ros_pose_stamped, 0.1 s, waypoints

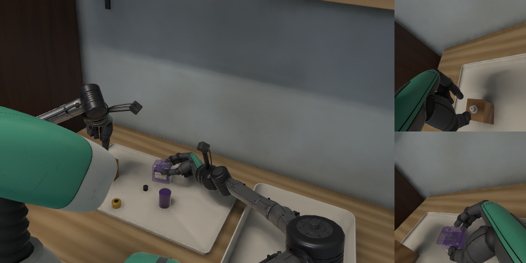R 675 -80 56, 2 91 -42, 100 -2 -1, 35, tips 15 20 124, 24 70 126, 6 70 125, -10 42 57, -21 40 52. L 630 100 120, -1 0 -100, -93 -36 0, 14, tips 15 -26 124, 15 -67 125, 6 -44 75, -10 -40 66, -21 -39 60. Base. Camera -111 -278 638, 87 13 -48, 19 -98 9
right_pose: {position: {x: 0.6746, y: -0.0800, z: 0.0561}, orientation: {x: -0.605, y: -0.588, z: -0.382, w: 0.378}}
right_gripper: {position: 0.0352}
right_thumb: {thumb_x: 0.0151, thumb_y: 0.0199, thumb_z: 0.1240}
right_index: {index_x: 0.0239, index_y: 0.0700, index_z: 0.1256}
right_middle: {middle_x: 0.0062, middle_y: 0.0702, middle_z: 0.1254}
right_ring: {ring_x: -0.0097, ring_y: 0.0415, ring_z: 0.0568}
right_little: {little_x: -0.0213, little_y: 0.0399, little_z: 0.0519}
left_pose: {position: {x: 0.6300, y: 0.0998, z: 0.1200}, orientation: {x: -0.826, y: 0.564, z: 0.004, w: 0.000}}
left_gripper: {position: 0.0142}
left_thumb: {thumb_x: 0.0147, thumb_y: -0.0262, thumb_z: 0.1244}
left_index: {index_x: 0.0150, index_y: -0.0672, index_z: 0.1254}
left_middle: {middle_x: 0.0064, middle_y: -0.0435, middle_z: 0.0746}
left_ring: {ring_x: -0.0096, ring_y: -0.0401, ring_z: 0.0656}
left_little: {little_x: -0.0211, little_y: -0.0387, little_z: 0.0596}
base: {forward: 0.0000, left: 0.0000, turn_left: 0.000}

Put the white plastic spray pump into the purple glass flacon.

right_pose: {position: {x: 0.6745, y: -0.0803, z: 0.0561}, orientation: {x: -0.605, y: -0.588, z: -0.383, w: 0.377}}
right_gripper: {position: 0.0214}
right_thumb: {thumb_x: 0.0162, thumb_y: 0.0348, thumb_z: 0.1211}
right_index: {index_x: 0.0234, index_y: 0.0624, index_z: 0.1234}
right_middle: {middle_x: 0.0060, middle_y: 0.0624, middle_z: 0.1231}
right_ring: {ring_x: -0.0099, ring_y: 0.0415, ring_z: 0.0565}
right_little: {little_x: -0.0212, little_y: 0.0407, little_z: 0.0513}
left_pose: {position: {x: 0.6294, y: 0.1000, z: 0.1035}, orientation: {x: -0.826, y: 0.564, z: 0.004, w: 0.000}}
left_thumb: {thumb_x: 0.0146, thumb_y: -0.0261, thumb_z: 0.1244}
left_index: {index_x: 0.0148, index_y: -0.0675, index_z: 0.1254}
left_middle: {middle_x: 0.0064, middle_y: -0.0436, middle_z: 0.0737}
left_ring: {ring_x: -0.0096, ring_y: -0.0400, ring_z: 0.0649}
left_little: {little_x: -0.0206, little_y: -0.0388, little_z: 0.0591}
base: {forward: -0.0002, left: 0.0001, turn_left: 0.001}
